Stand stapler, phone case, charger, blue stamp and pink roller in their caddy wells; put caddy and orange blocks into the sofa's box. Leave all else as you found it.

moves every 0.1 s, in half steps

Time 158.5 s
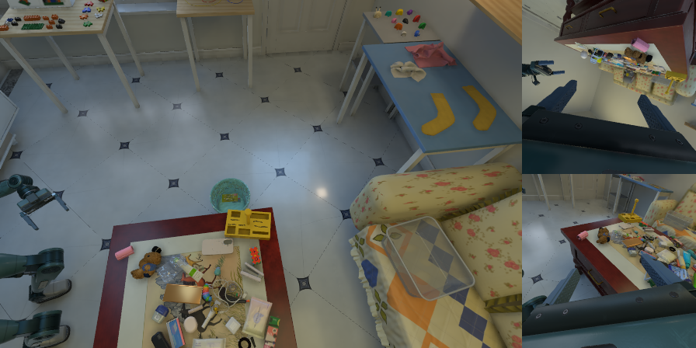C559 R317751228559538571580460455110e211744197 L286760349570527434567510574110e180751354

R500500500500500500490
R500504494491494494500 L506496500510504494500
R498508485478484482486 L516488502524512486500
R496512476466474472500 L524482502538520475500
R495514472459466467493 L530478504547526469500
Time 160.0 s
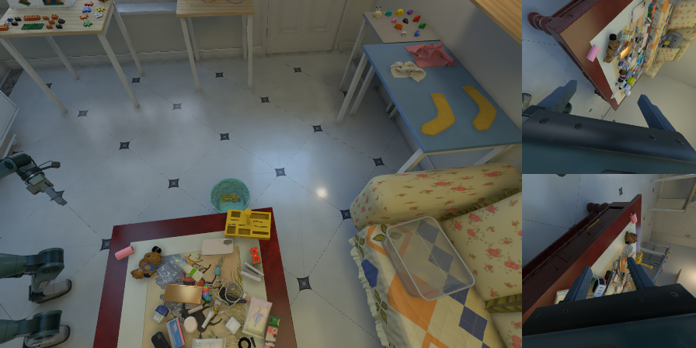C559 R314756203534562570489428569058e221735176 L305741360561561448547420462110e205743384

R496492462468448458500 L520464532559530472500e529468541
R498490462469446459500 L521462537560528475500e527462540
R498486462471444459500 L519458538562528475500e523460539
R498484462474444458500 L516456541562528477500
R498484462476444458500 L516454543561528479500
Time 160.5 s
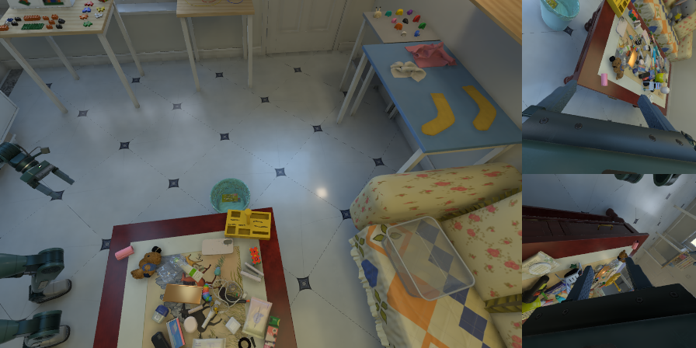C559 R313752193525569568431464563057e227731170 L311730370565570470513451414110e211732395

R498480462476444458500 L515450545563528479500
R497478464477442461500 L513448547565526482500
R497478466479442461500 L508446550564526486500
R498484475485458471500 L505458536548518490500
R499492489493482486500 L502482517
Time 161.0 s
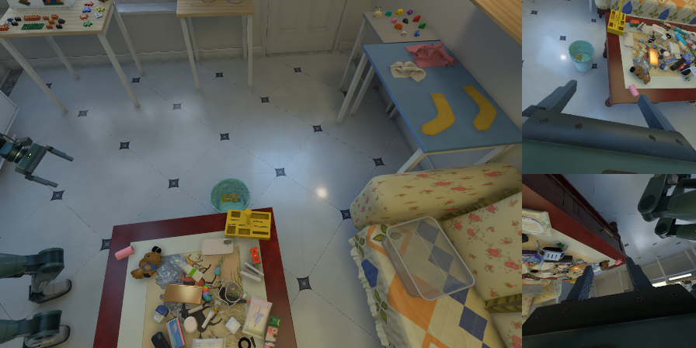C559 R312747185518574565404500527057e232727165 L313717381570571492489500401110e214720404

hold
R500500500500500500500 L500500500500500500500
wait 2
B501502503
B505506512
B510512525
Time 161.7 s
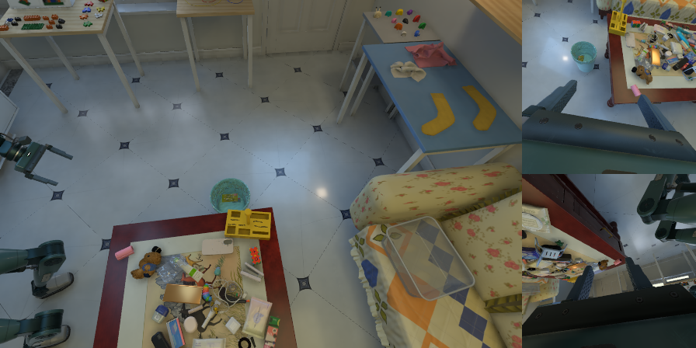C559 R313747186517574565403500526057e234727167 L313717383570571493490501401110e213719405

B515518537
B519524547
B522529556
B524532563
B526535568
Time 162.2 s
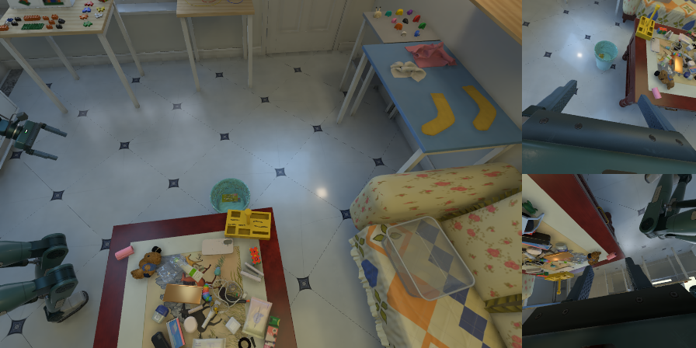C559 R334747223504574567400500507057e259727189 L295717417570571507509501400110e194719418

B527536571
B527537572
B526536571
L500500500 B525534568
B523531562
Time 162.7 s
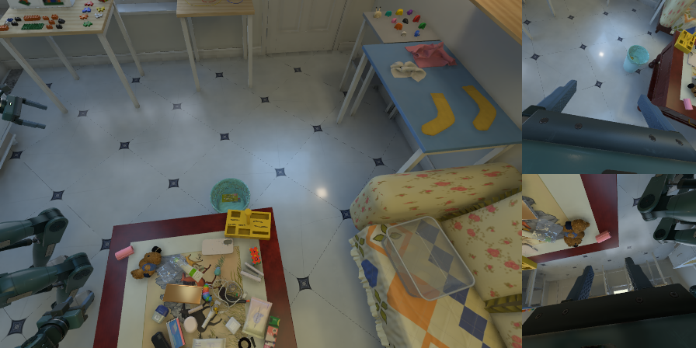C559 R350747281486574565402500480057e288727227 L261718457566571525535500406110e163719431

B521528555
B518523546
R500500500 B514517535
B509511523
B504506511
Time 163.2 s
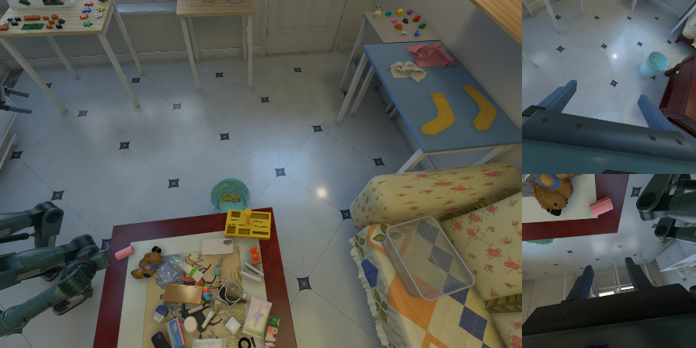C559 R352747316476574562407500464057e299727253 L237718475561571535550500413110e144719434

B503502500
B506503492
B511506485
B516510479
B522513472
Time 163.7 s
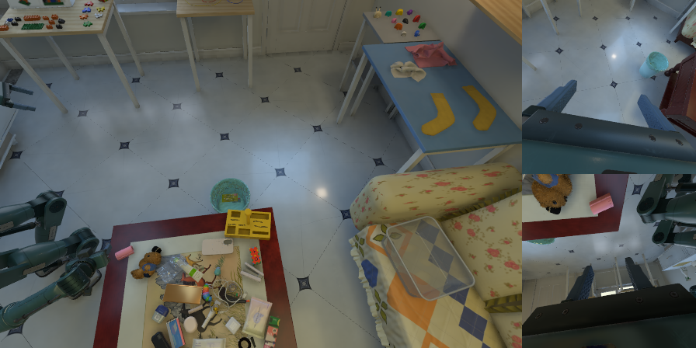C559 R352747316479574564405500468057e296727255 L242717480562571533547501412110e148719443

B527516466
B532519459
B537521454
B541523448
B545525443
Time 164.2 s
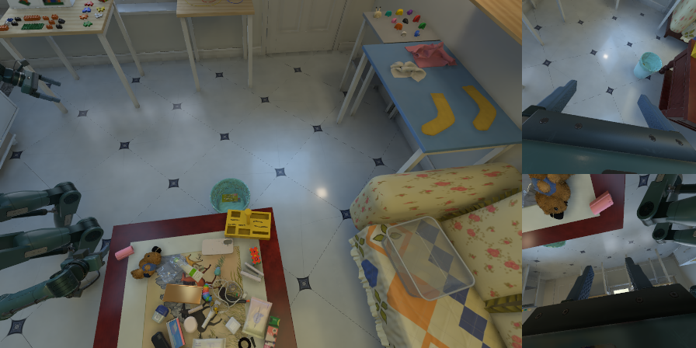C559 R350747316489574566401500484057e285727265 L268717495567571523532501405110e169719474

B548526438
B552528434
B555529430
B558531426
B560532424
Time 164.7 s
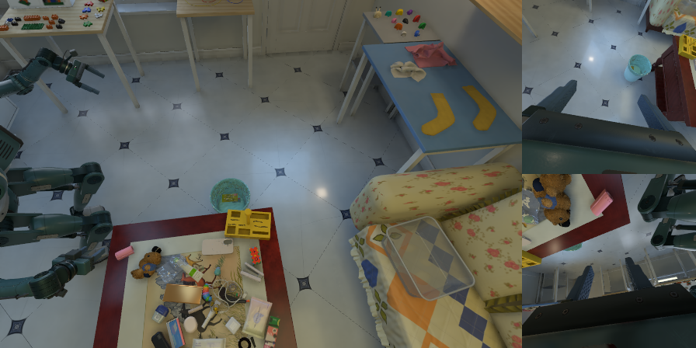C559 R347747316505574567400500507057e271727283 L308718509570571507509500400110e212719515

B562533422
B563533420
B564533419
B564533419
B564533419
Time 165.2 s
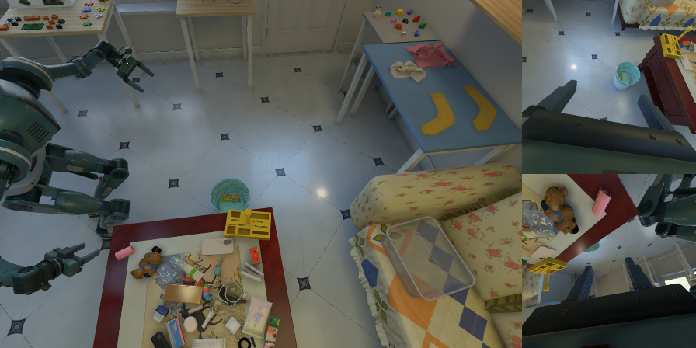C559 R343747317526574562408500539057e261727308 L370718512569571483476500403110e275719547

B564533420
B563533421
B561533423
B558531425
B556530428
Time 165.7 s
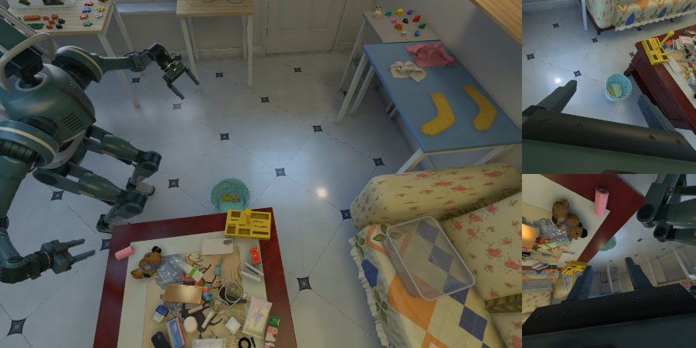C559 R340747319543574551424500565057e259727335 L424718497561571464448500414110e343719559

B554529432
B550527436
B546525440
B542524445
B539522451
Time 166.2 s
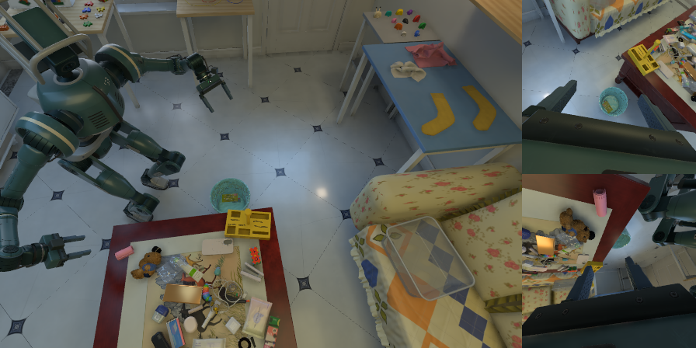C559 R338747320554574540440500580057e264727356 L459718476551571451431500428110e398719553

B534519457
B529517463
B524514469
B519511475
B513508482
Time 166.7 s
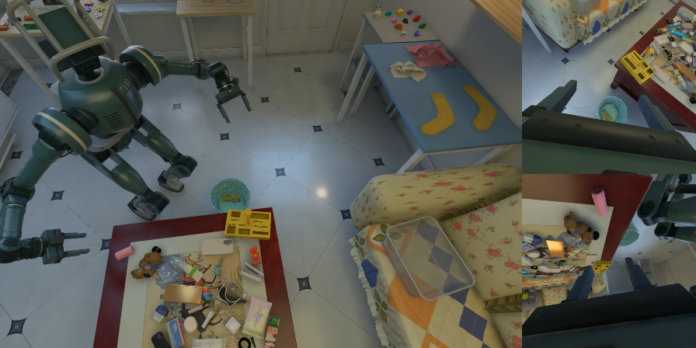C559 R338747322559574532453500588057e268727367 L481718457543571444420500439110e428719544

B508505489
hold
hold
hold
hold
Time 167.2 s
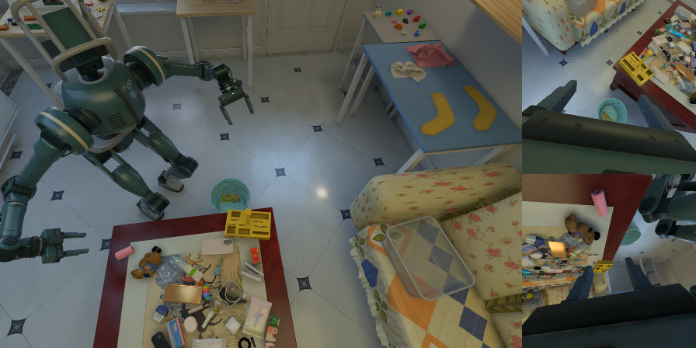C559 R337747322560574531454500589057e269727368 L483717455542571443419500441110e432719543

hold
R500502500 L500502500
R500510500e500510500 L500510500e500510500
R500524500e500524500 L500524500e500524500
R500534500e500536500 L500534500e500536500
R500542500e500540500 L500542500e500540500
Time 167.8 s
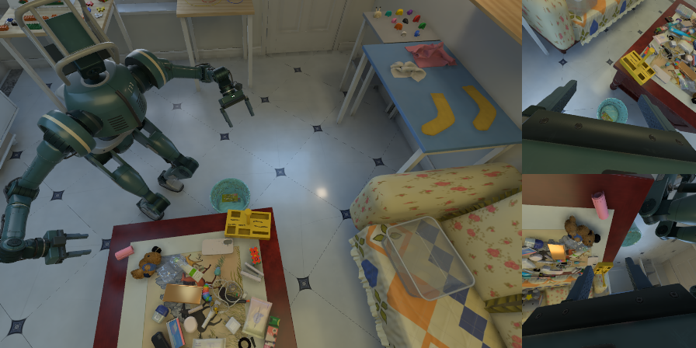C559 R337752322560574531454500589057e269732368 L483722455542571443419500441110e432724543

R500552500e501544502 L500552500e495544503
R500548500e501542502 L500548500e496544501
R500540500e500540500 L500540500e500540500
R500538500e500540500 L500538500e502540501
R500540500e500540500 L500540500e500540500
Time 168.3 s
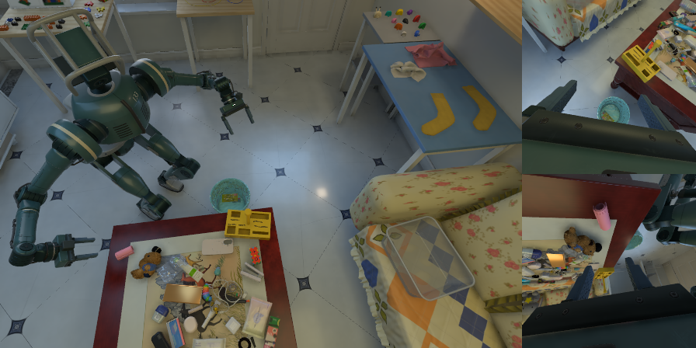C559 R337765322560574531454500589057e269743369 L483735455542571443419500441110e432736543

R500538500e500538500 L500538500e500538500
R500540500e500538500 L500540500e500538500
R500538500e500540500 L500538500e500538500
R500538500e500540500 L500538500e500540500
R500540500e500540500 L500538500e500540500
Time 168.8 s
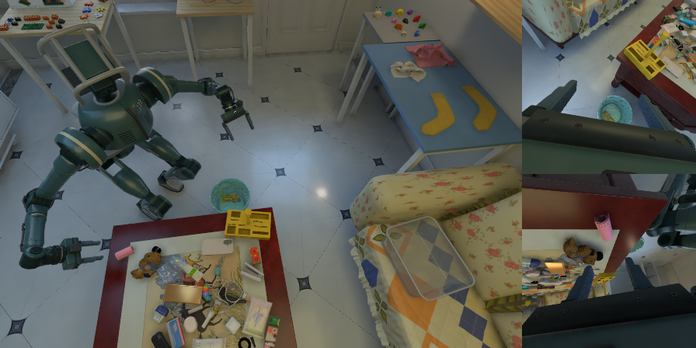C559 R337775322560574531454500589057e269754369 L483746455542571443419500441110e432746543

R500540500e500540500 L500540500e500540500
R500540500e500540500 L500540500e500540500
R500538500e500538500 L500540500e500540500
R500538500e500538500 L500538500e500538500
R500538500e500538500 L500538500e500538500
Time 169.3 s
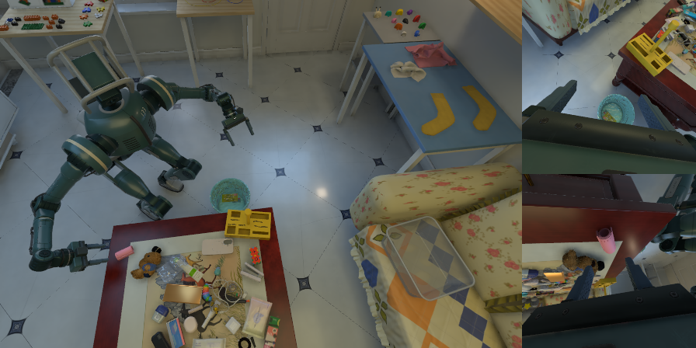C559 R337786322560574531454500589057e269765369 L483757455542571443419500441110e432757543

R500534500e499538498 L500534500e502536499
R500526500e499536496 L500526500e507534498
R500514500e499522496 L500514500e505520497
L500504500
hold
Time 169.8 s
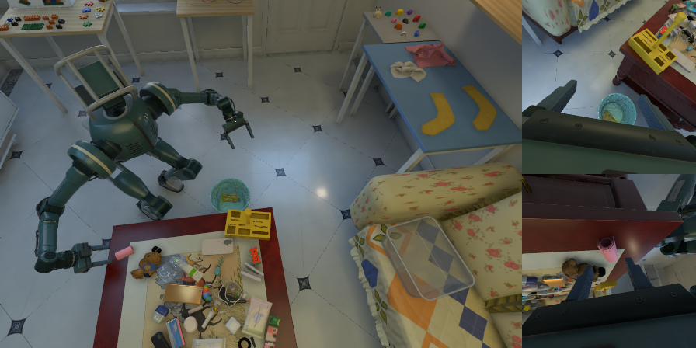C559 R338792322560574531454500589057e269772368 L483762455542571443419501441110e433764542

hold
hold
hold
R524512512500498500500
R543526524
R538538522
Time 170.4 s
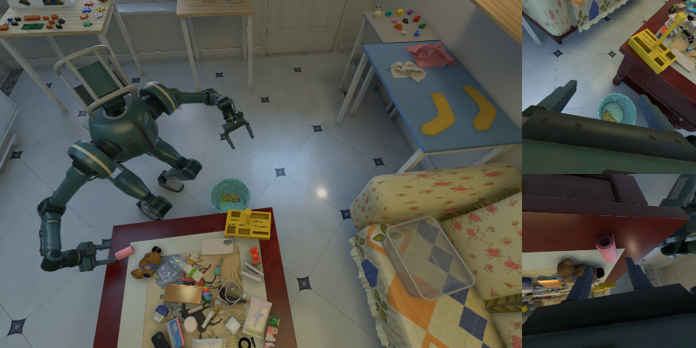C559 R342795325559574531454500589057e270773368 L483762455542571443419500441110e432764543

R524542512
R511540505
R503532503
R501528502
R501524502499498502500
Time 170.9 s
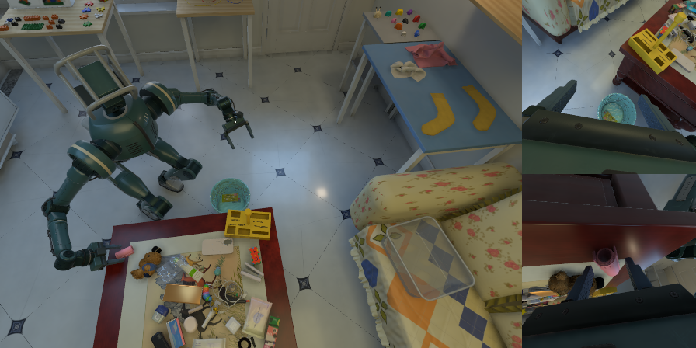C559 R346804327559574531454500589057e271776371 L483762455542571443419500441110e432764543

R502514501
hold
hold
R500500500500500500462
hold
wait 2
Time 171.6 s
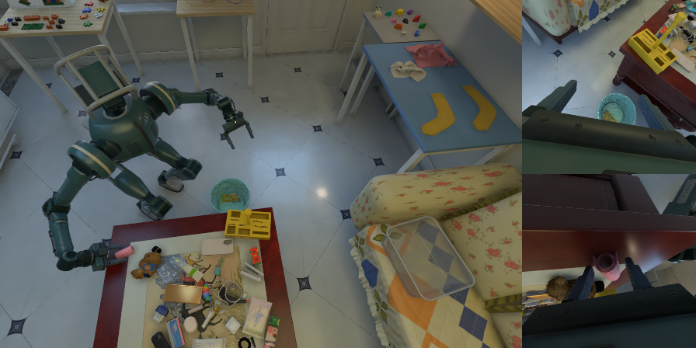C559 R346806327559575532453500588056e271776371 L483762455542571443419500441110e432764543

hold
hold
hold
hold
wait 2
R500470500
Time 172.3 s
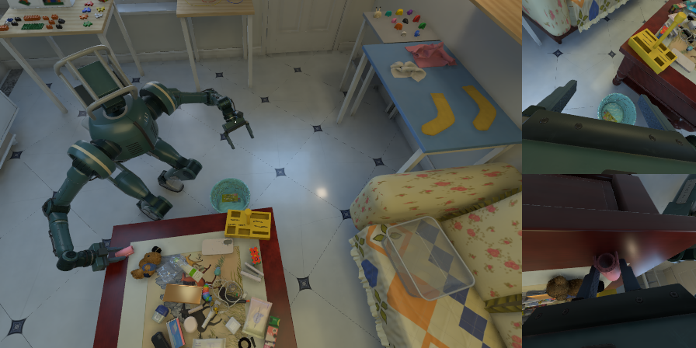C559 R346806327559575532453500588036e271776371 L483762455542571443419500441110e432764543

R506440500499500498500
R531426506491492496500
R559428511482482491500
R582432517469470484500
R596440519459460477500
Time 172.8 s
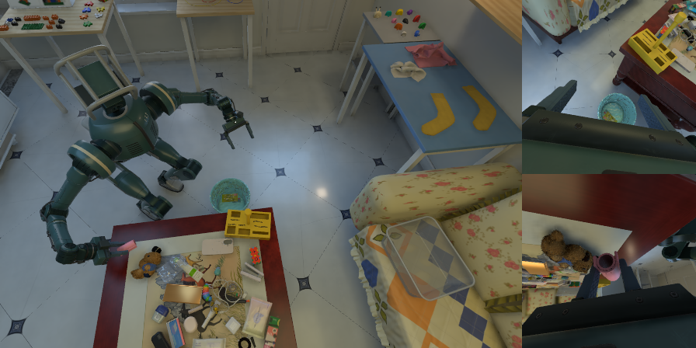C559 R357788329560575529442515580036e274774362 L483762455542571443419501441110e432764543

R604450521451456475500
R608458522446454476500e536480441
R608466522446452478500
R608472522445452479500
R608476520445452479500
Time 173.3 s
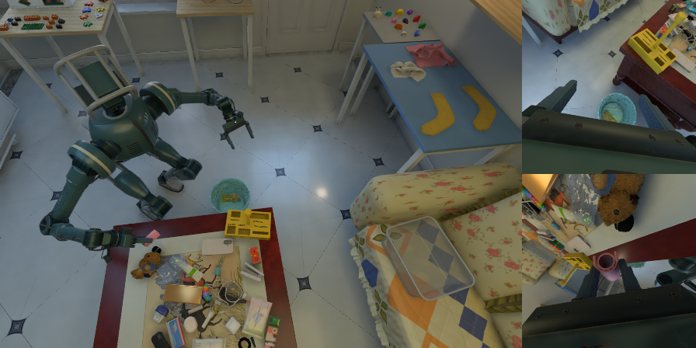C559 R386777335564574520424558531036e285767345 L483762454542571443419501441110e433764543

R606480522443452481500
R598484520446456484500e564462444
R593488516450460485500e581500466
R597492517450458487500e598528480
R604496521445456488500e610538492
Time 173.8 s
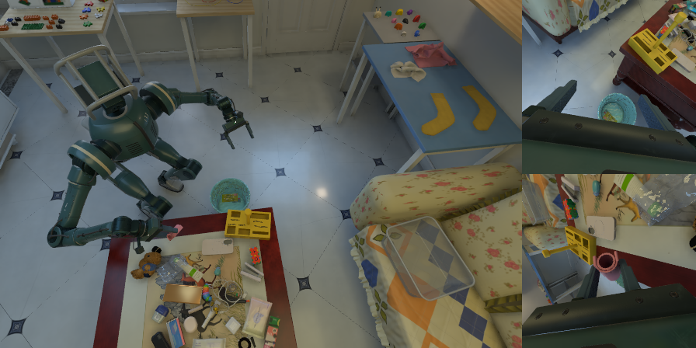C559 R413773341568572511434568467036e306762332 L483762454542571443419501441110e433764542

R610500523441454489500
R612504523439454490500
R614508524439454490500
R616512524440454493500
R616522524439456494500
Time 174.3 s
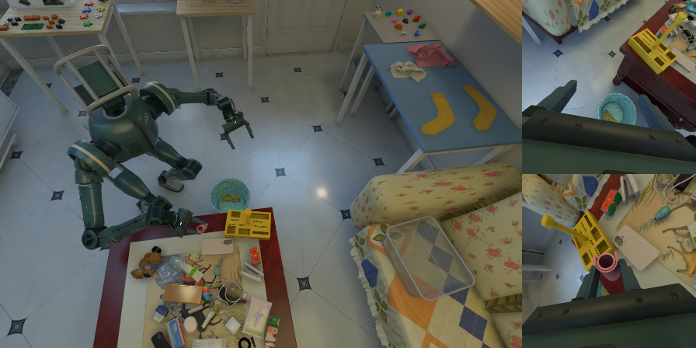C559 R444775347572569502466538414036e336767334 L483762454542571443419501441110e432764543

R614530524441458497500
R600536522451466497500
R582538519465476499500
R562538514480486499500
R547536510
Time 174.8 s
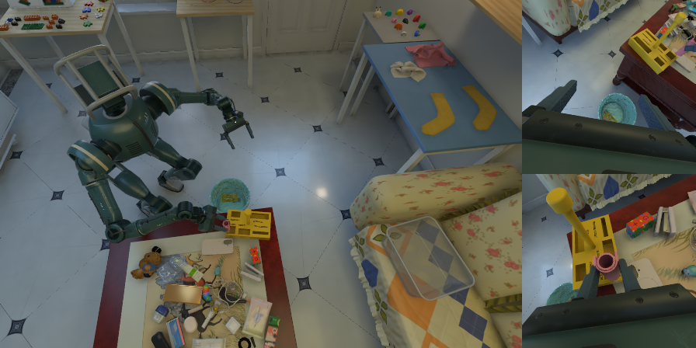C559 R468783352574567495492501400036e356766340 L483762455542571443419501441110e432764543

R529528508
hold
R501504502
hold
hold
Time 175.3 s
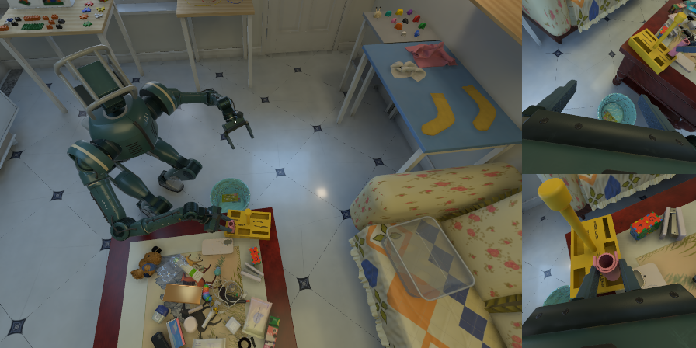C559 R472787353574567495492501400036e359767343 L483762455542571443419500441110e432764543

hold
R498506499498500499500
R496512499496500499500
R498514499
R500512500
R500510500
